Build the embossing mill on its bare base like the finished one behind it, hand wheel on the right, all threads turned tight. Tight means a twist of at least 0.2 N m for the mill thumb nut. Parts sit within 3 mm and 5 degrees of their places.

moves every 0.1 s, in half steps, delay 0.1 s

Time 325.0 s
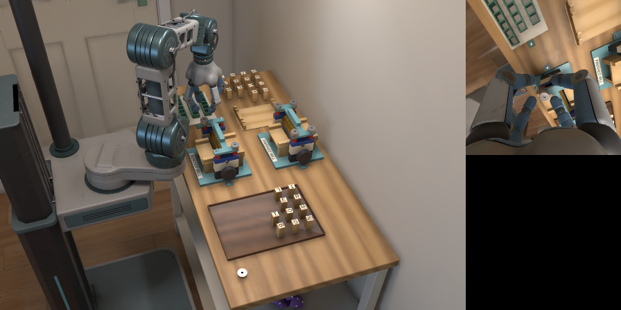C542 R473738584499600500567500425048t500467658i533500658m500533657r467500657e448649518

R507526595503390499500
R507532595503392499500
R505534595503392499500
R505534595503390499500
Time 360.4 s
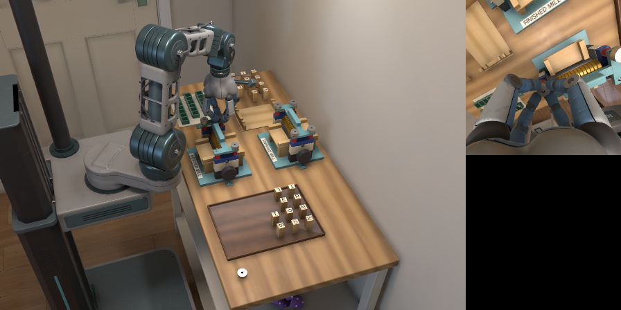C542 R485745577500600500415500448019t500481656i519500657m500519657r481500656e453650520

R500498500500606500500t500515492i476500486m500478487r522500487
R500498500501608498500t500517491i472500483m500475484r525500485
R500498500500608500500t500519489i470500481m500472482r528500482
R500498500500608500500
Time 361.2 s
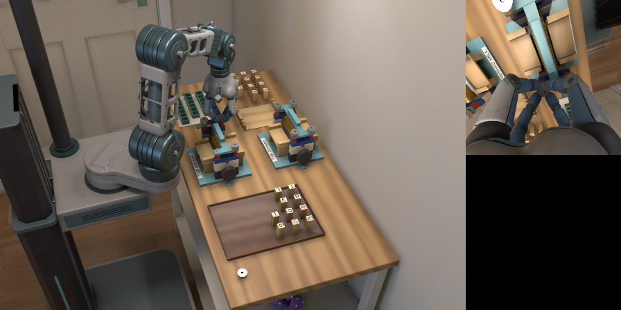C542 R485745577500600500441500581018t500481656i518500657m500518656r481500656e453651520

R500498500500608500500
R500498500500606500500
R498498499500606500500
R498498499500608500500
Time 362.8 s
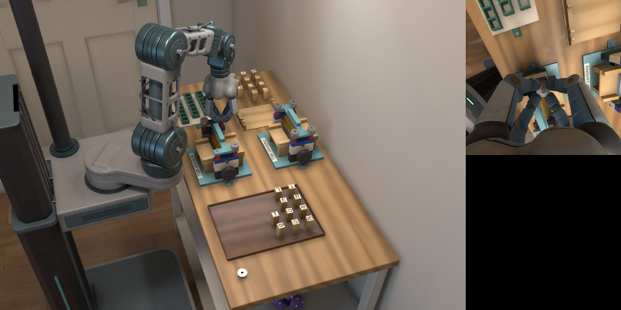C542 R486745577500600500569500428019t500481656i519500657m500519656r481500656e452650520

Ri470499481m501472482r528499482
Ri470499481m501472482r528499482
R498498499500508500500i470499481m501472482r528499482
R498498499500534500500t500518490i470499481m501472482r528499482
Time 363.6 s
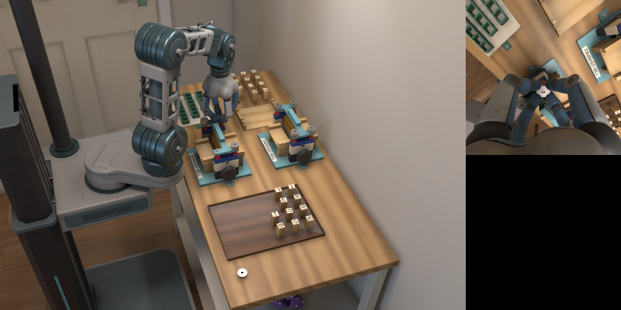C542 R486745577500600500542500409018t500481656i519500657m500519656r481500656e452650520

Ri470498481m501472482r528498482
Ri470498480m501472482r528498482
Rt500509495i484499491m501485492r515499492
Rt500499500i500500501m500501500r499500500
Rt500498500i502500500m500502500r498500500
Rt500496500i504500500m500504500r496500500
hold
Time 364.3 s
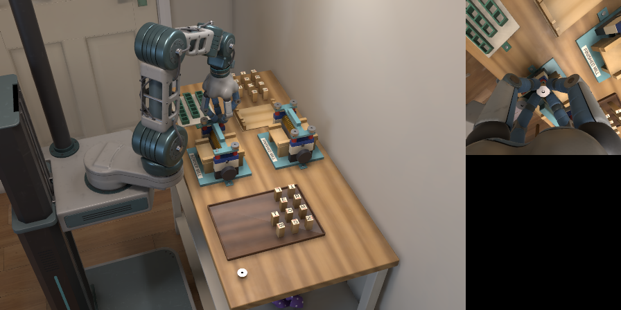C542 R486745577500600500542500409022t500479656i520500658m500520657r479500657e452650520

hold
Rt500498500i503500500m500502500r498500500
Rt500498501i503500500m500503501r497500501
Rt500498501i503500500
Rt500498501
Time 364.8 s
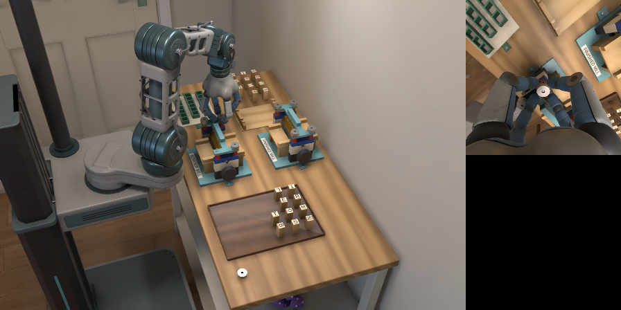C542 R486745577500600500541500409030t500475656i525500657m500525657r475500657e452650520

hold
Rm500501500r499500500
hold
R500494500
R498472499
R500452489500496500500t500499500i501500500m500501500r499500500
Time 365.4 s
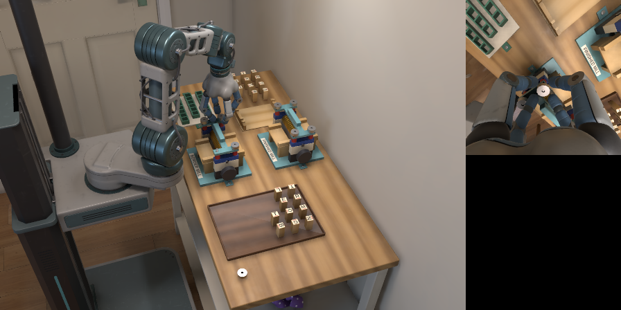C542 R485744577500600500541500409034t500473657i527500657m500527657r473500657e452650520

R506456448500474500500
R515474403500452500500
R518490374500438500500
R519498367499434502500
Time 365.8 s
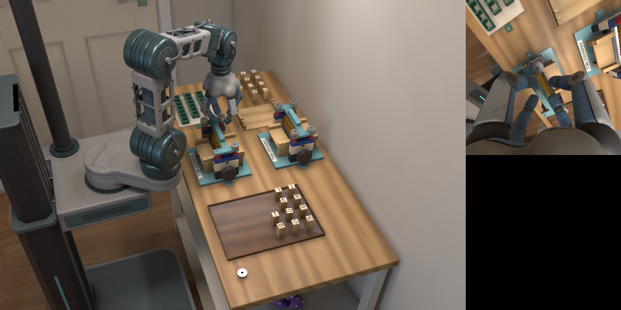C542 R487737567500600500556500417036t500472657i528500657m500527657r473500657e447649510

R519502367497432501500
R519502367498432499500
R517508367498434499500
R518518369498434499500
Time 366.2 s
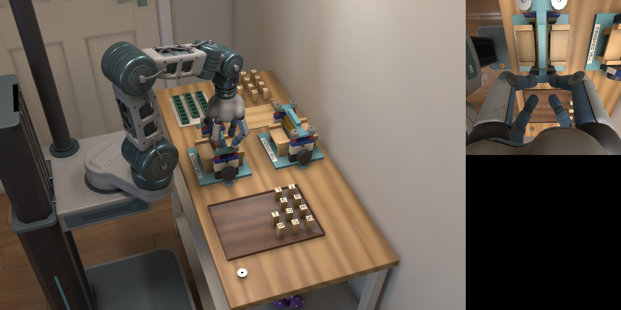C542 R490737536500600501590500457036t500472657i528500657m500527657r472500657e437649495

R518530374498434499500
R518540374497436501500e488498476
R517544376498436499500
R517544376500436500500
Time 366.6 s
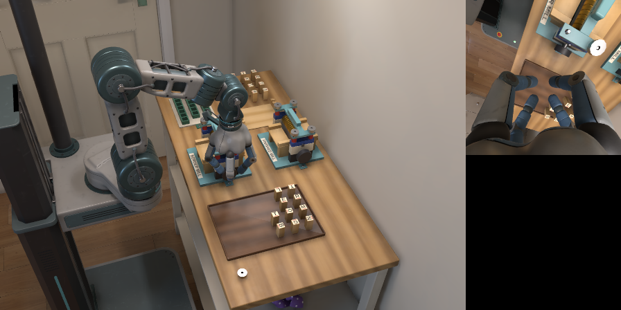C542 R493743513500600500600500496036t500472657i528500657m500527657r472500657e431649489

R517544376498436499500
R517544376498436499500
R517544376498436499500
R519544376498438499500
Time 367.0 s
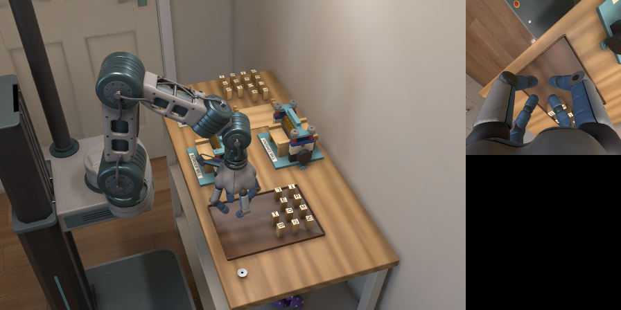C542 R496753483499600501589500546036t500472657i528500657m500527657r472500657e434649484

R520544379499438497500
R518540384499442497500
R514534405498450499500
R512526427498462499500
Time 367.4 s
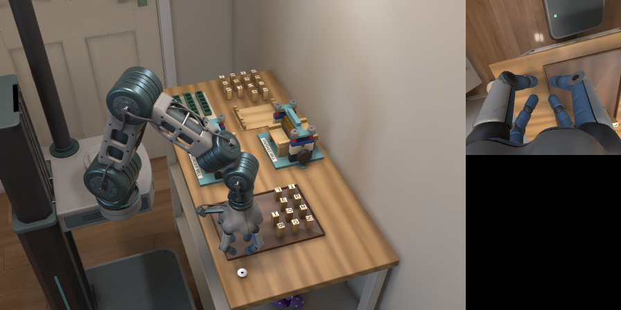C542 R499762459500600501562500578036t500472657i528500657m500527657r472500657e443653476

R510518452498474499500
R506510468499484497500
R503504486498492499500
R501500496498498499500
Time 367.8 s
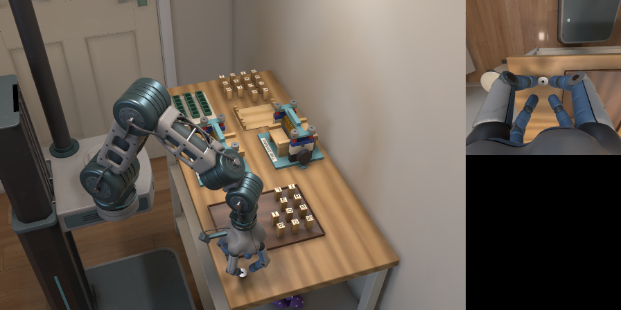C542 R500765449500600501548499588036t500472657i528500657m500527657r472500657e447656470

R502500501
hold
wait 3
R501500503
hold
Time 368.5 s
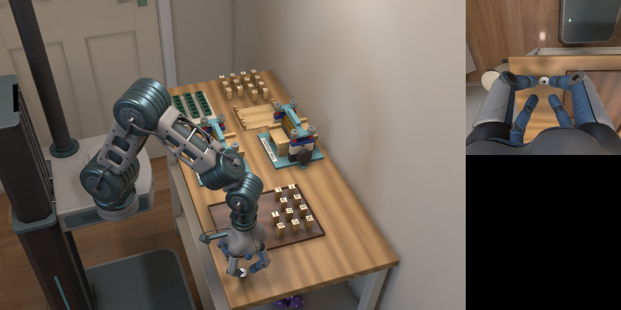C542 R501765449500600500548500588036t500472657i528500657m500527657r472500657e447656470

hold
hold
R497518501
R497536501
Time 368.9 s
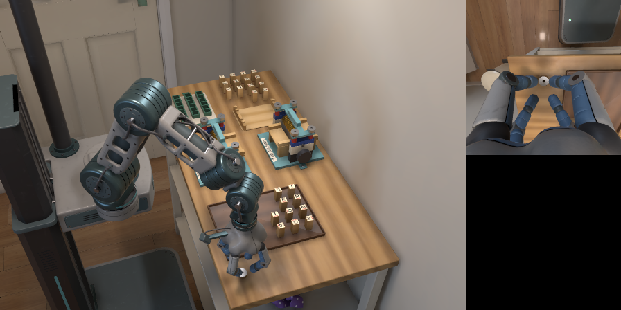C542 R501765449500600500548500588036t500472657i528500657m500527657r472500657e447656470

R497542501
R499536502t500505500i495500500m500495500r505500500e513516490
R499526502
R498516499t500505500m500495500r505500500
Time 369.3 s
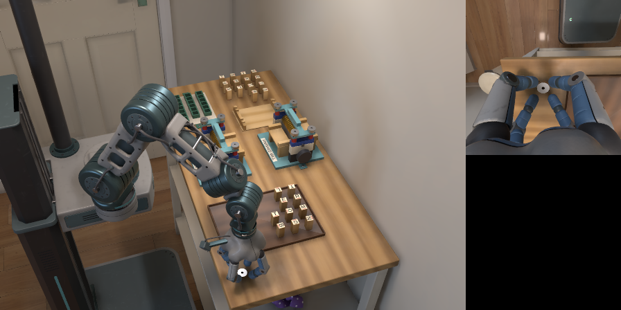C542 R500773450500600500548500588034t500473657i527500657m500527657r473500657e451659468

R500508500t500505500i495500500m500495500r505500500
Rt500502499i497500499m500497499r503500499
Rt500506497i491500496m500491496r509500496
Rt500510495i485500492m500484492r515500492
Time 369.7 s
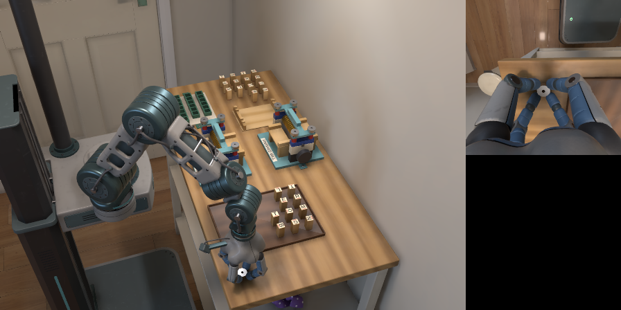C542 R500775450500600500548500588022t500479657i521500657m500521657r479500657e451660468

Rt500512495i482500491m500481491r518500491
R500486504500496500500t500511495
R497462514500492500500
R492444542500470500500m500483491
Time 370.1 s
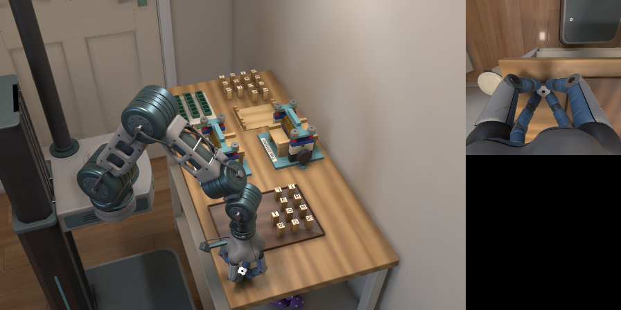C542 R500773450500600500546500589018t500481656i519500656m500519657r481500656e451660468

R483442581500434500500
R476444613500408500500
R474448625500400500500
R473450627499400502500
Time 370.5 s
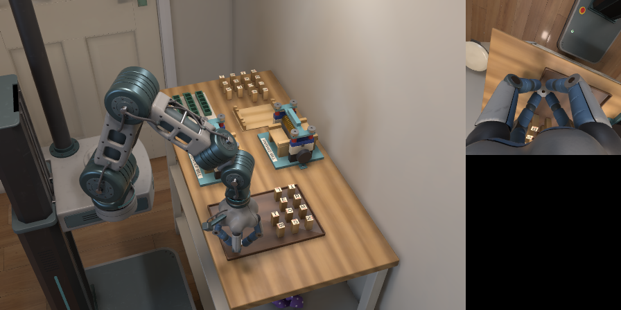C542 R497761468501600500499500600018t500481656i519500656m500519657r481500656e441653476

R473450627501398503500
R473450627501398503500
R473450627502398501500
R475450628502398501500
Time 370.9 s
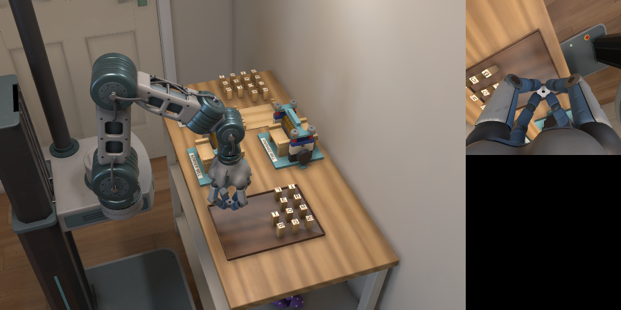C542 R492752491500600499440501580018t500481656i519500656m500519657r481500656e431649483

R474450630501398503500
R475452628501400503500
R474456623502404501500
R477464607502416501500
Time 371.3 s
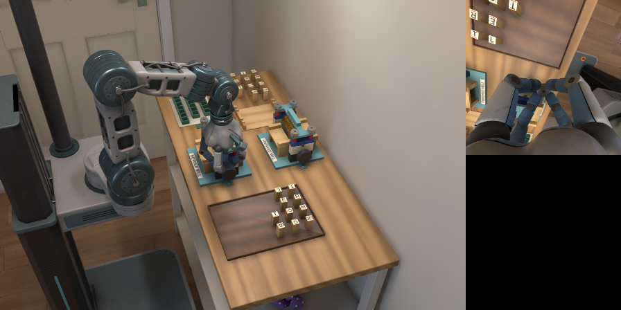C542 R487742517500600500402500520018t500481656i519500656m500519657r481500656e429649486

R481476585500432500500
R489488560499452502500
R493494538501470503500
R496496520502484501500
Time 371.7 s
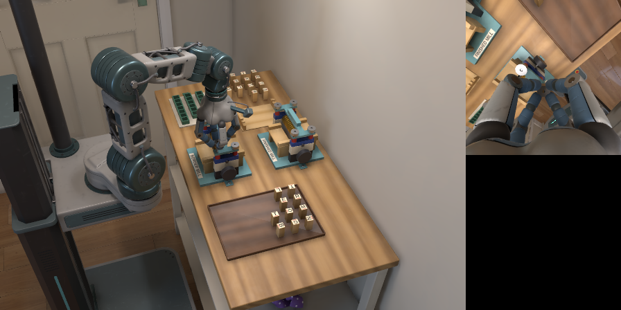C542 R483736536500600499405500467018t500481656i519500656m500519657r481500656e433649489

hold
hold
hold
hold
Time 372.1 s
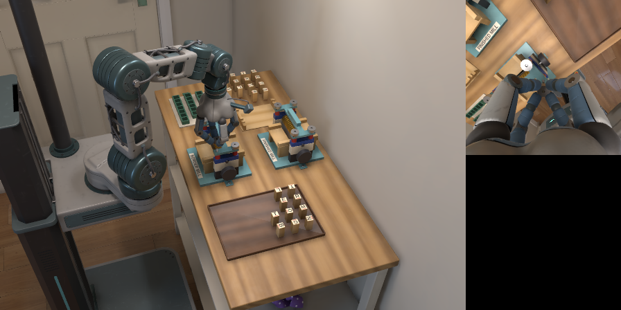C542 R483736538500600500407500463018t500481656i519500656m500519657r481500656e434649490

hold
hold
Rm500482490
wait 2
R499518502
R497536501
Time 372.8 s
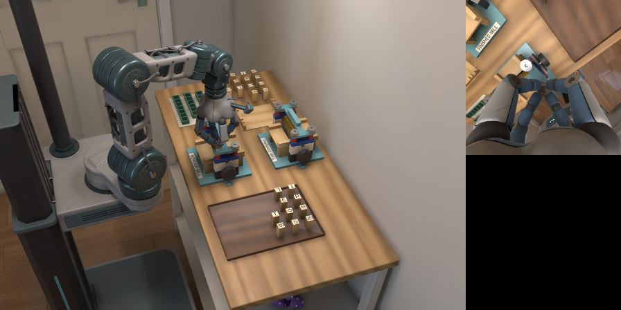C542 R483736538500600500407500463018t500481656i519500656m500519656r481500656e434649490

R497538501
R497526501
R500516500
R500512500
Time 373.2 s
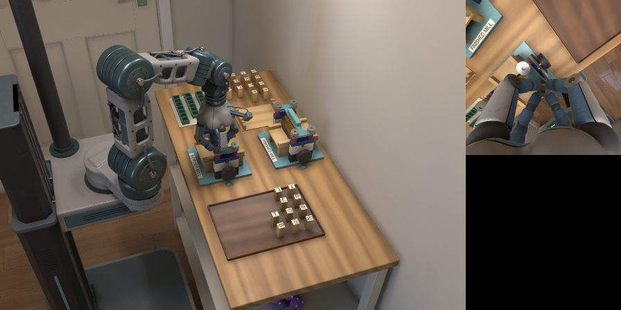C542 R483743538500600500407500463018t500481656i519500656m500519656r481500656e436649492

R500508500
hold
hold
R500502500500544500500
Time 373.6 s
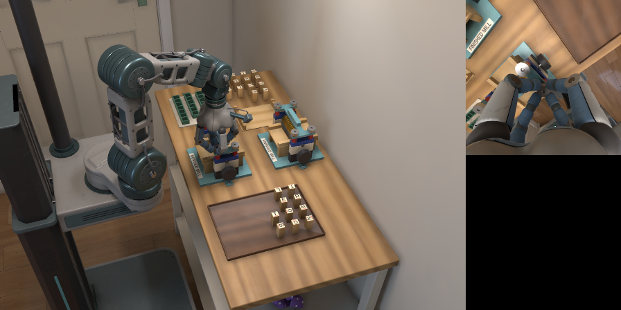C542 R483744538500600500407500463018t500481656i519500656m500519656r481500656e436649492

R500502500500590500500
R500502500500614500500
R500502500500616500500
R500502500500616500500
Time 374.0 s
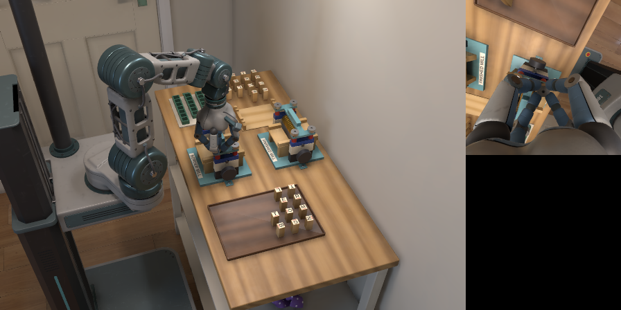C542 R483744538500600500403500523018t500481656i519500656m500519656r481500656e436649492

R500502500500614500500
R500502500500614500500
R500502500500616500500
R500502500500616500500
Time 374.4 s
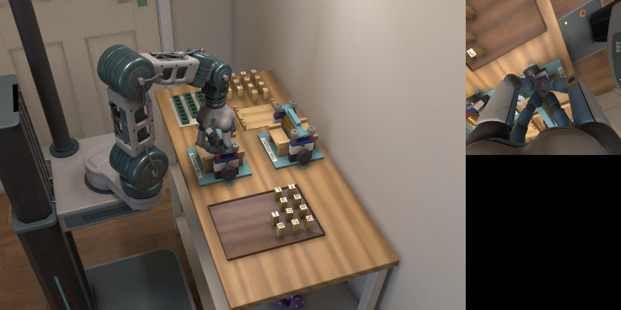C542 R483744538501600500441500580018t500481656i519500656m500519656r481500656e436649492

R500502500502616501500
R500502500502614501500e496504505
R500502500499614502500
R499502502499616502500
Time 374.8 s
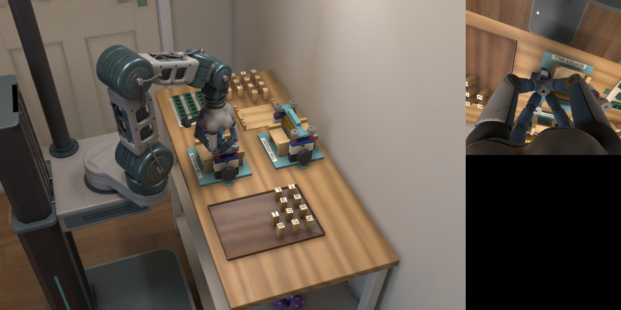C542 R483744538501600501528499596018t500481656i519500656m500519656r481500656e436649492

R500500500500616500500
R500502500500614500500
R499502502500614500500
R500502500500614500500
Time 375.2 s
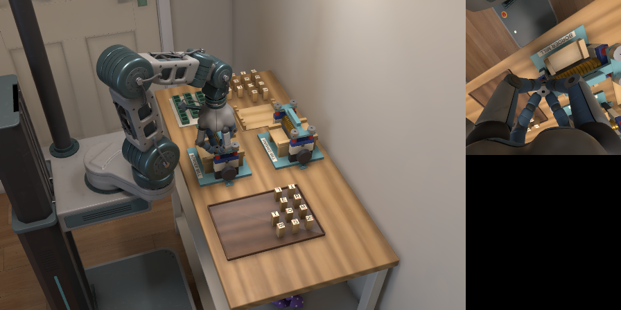C542 R483745538500600500589500545018t500481656i519500656m500519656r481500656e435649493

R500502500500614500500
R499502502500614500500e501500498
R499502502500614500500
R500502500502612501500
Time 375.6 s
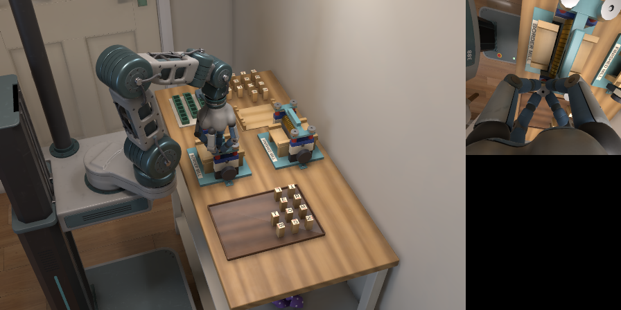C542 R483745538500600500594500466018t500481656i519500656m500519656r481500656e435650493

R500502500500612500500
R500502500500614500500e498500499
R500502500500614500500i484499492r516499492
R500502500500614500500
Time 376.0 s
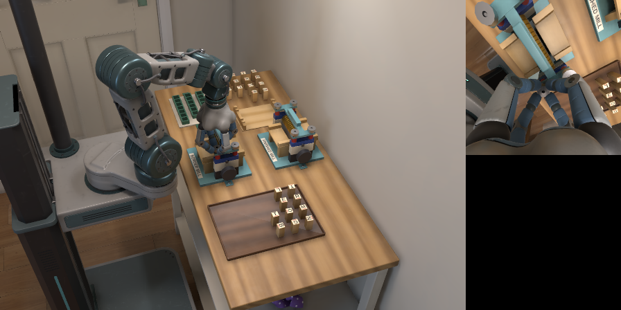C542 R483745538500600500540500408018t500481656i519500656m500519656r481500656e435650494

R499502502500614500500t500508496i488499494m500486493r512499494e498502499
R500502500500614500500t500503499i496500498m500495498r504500498
R500500500500606500500t500499500i501500500m500501500r499500500
R500502500500570500500t500497500i503500500m500503500r497500500
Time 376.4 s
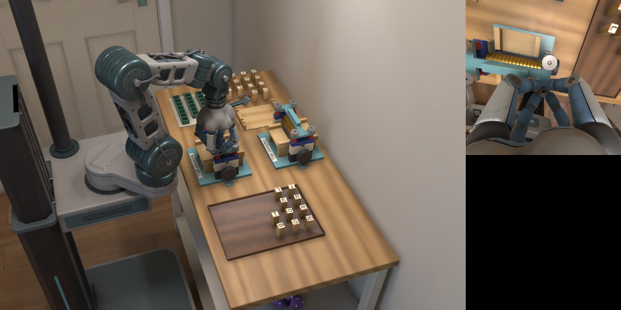C542 R483745538500600500462500408020t500480657i520500656m500519656r481500656e434651494

R500502500t500496500i503500500m500504500r496500500
hold
Rt500498500i502500500
Rt500498501i503500501m500502501r498500501
R500498500500476500500t500498501m500502501r498500501
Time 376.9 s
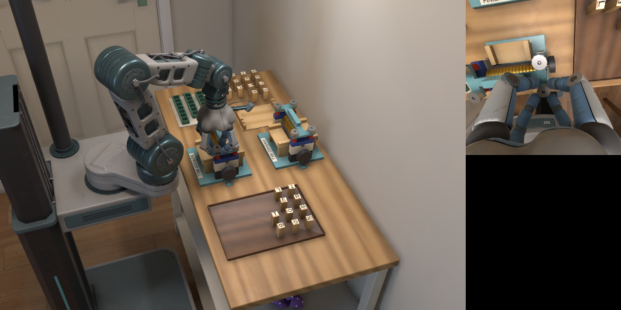C542 R483745538500600500443500418028t500476657i523500656m500523657r477500656e434651494

R500494500500432500500t500498501i502500501m500502501r498500501
R500492500500396500500m500502500r498500500
R500494500500384500500i501500500
R500496500500384500500r499500500
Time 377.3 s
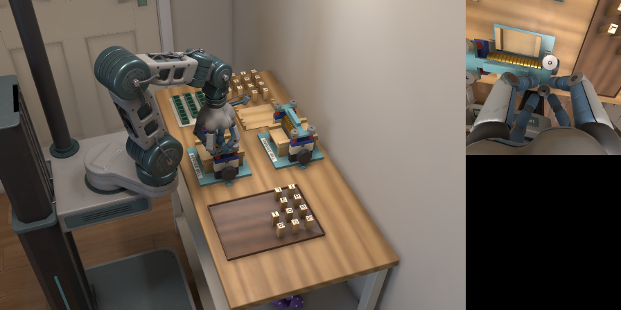C542 R483744538500600500481500402032t500474658i525500657m500525658r475500657e434651493

R500498500500384500500i501500500
R500500500500384500500
R500500500500382500500
R502500501500382500500
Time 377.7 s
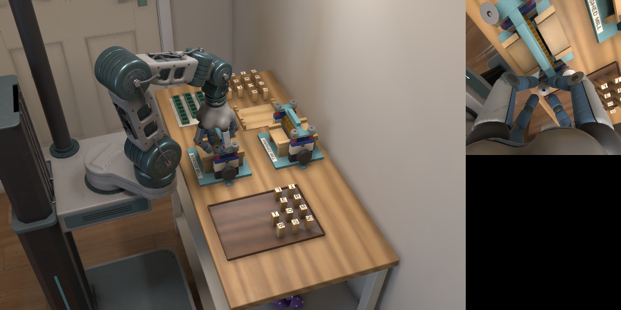C542 R483743538500600500551500414033t500474658i526500657m500526657r474500657e434650493

R500500500500384500500
R500500500500384500500
R500498500500384500500
R500498500500384500500
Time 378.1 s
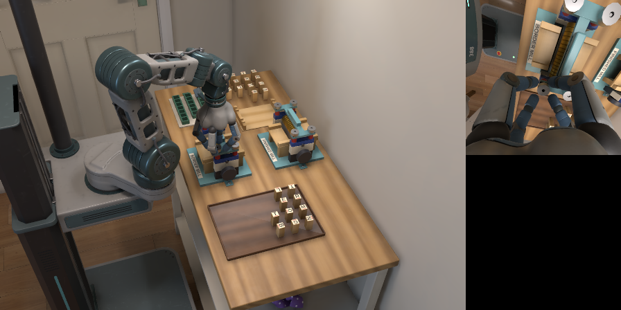C542 R483743538500600500600500491033t500474658i526500657m500526657r474500657e435650492

R500500500500384500500
R500500500500382500500
R500500500500382500500
R500500500500384500500
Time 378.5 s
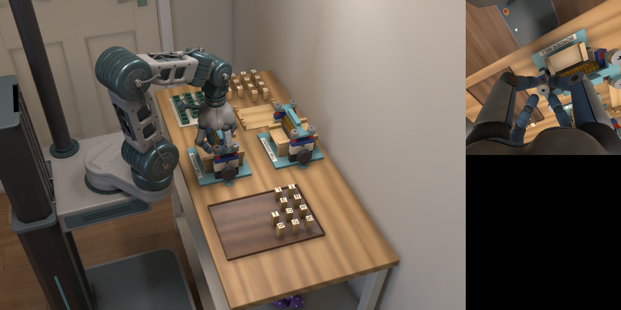C542 R483743538500600500574500568033t500474658i526500657m500526657r474500657e435650492

R500500500500384500500
R500500500498384499500
R500498500498384499500
R500498500500384500500
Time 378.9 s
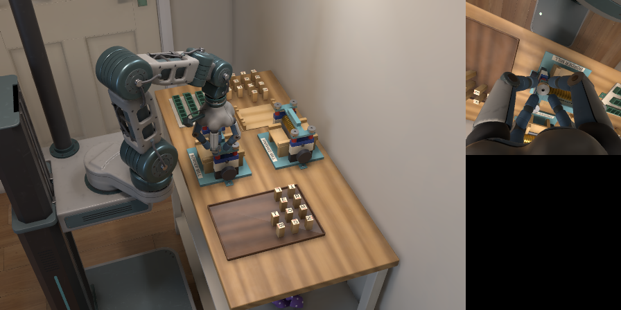C542 R483743538500600500500500600033t500474658i526500657m500526657r474500657e435650492

R500500500500382500500
R500502500500382500500
R500502500500384500500
R500504500500384500500
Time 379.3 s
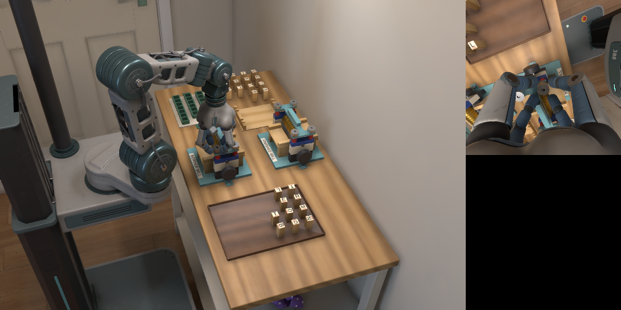C542 R483743538500600500425500567033t500474658i526500657m500526657r474500657e435650492

R500506500500384500500
R500506500500384500500t500505500i495500500m500495500r504500500
R500502500500384500500
R500500500500408500500t500505500i495500500r504500500
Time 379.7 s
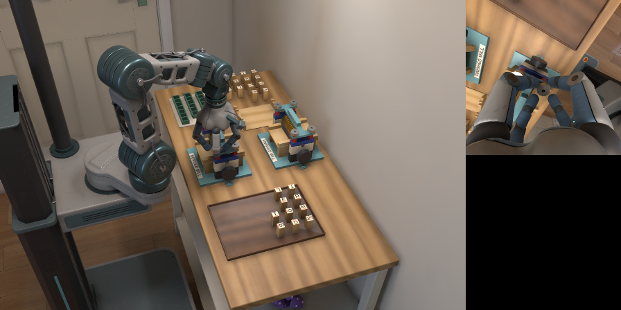C542 R483744538500600500400500490031t500475658i525500657m500525657r475500657e436650492

R500500500500452500500t500501500i499500500m500499500r501500500
Rt500505497i493500497m500494497r506500497
Rt500509495i487500494m500487494r513500494
Rr512500495
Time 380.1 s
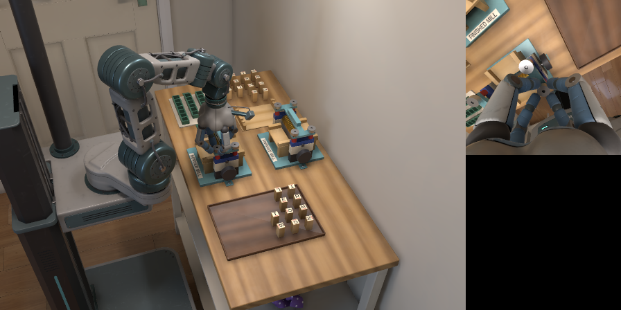C542 R483744538500600500413500450023t500479657i522500657m500522657r479500657e436649492

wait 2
R498498499i488500494
Rr510500495
hold
Rt500509496i486500493m500487493r512500494
Rt500510495i484500492m500485492r514500493
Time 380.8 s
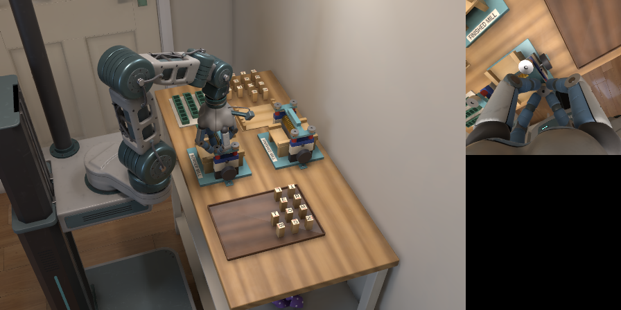C542 R483744538500600500413500451021t500480656i520500657m500520656r480500656e436649492

Rt500512495i482500491m500483492r516500492
R498498499500506500500
R498498499500546500500t500511495i483500491
R498498499500588500500
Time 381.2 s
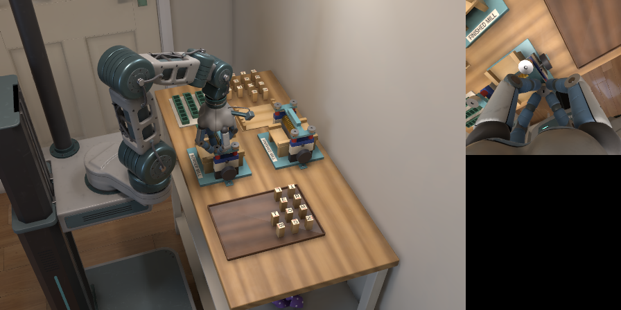C542 R483744538500600500412500452020t500481657i520500656m500519656r481500656e436649492

R498498499500612500500
R498498499500618500500
R498498499500620500500
R498498499500618500500
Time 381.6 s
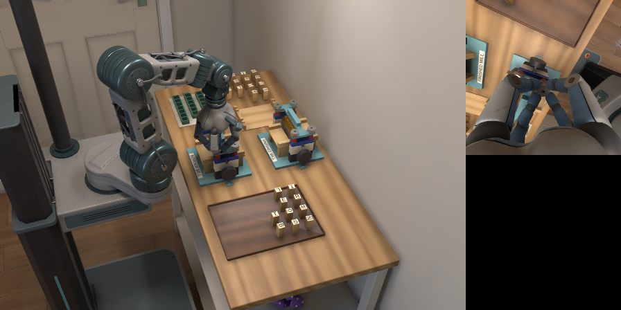C542 R483744538500600500402500520019t500481657i519500656m500519656r481500656e435650492

R498498499500618500500e503498497
R498498499500618500500
R498498499500618500500
R500498500499618502500
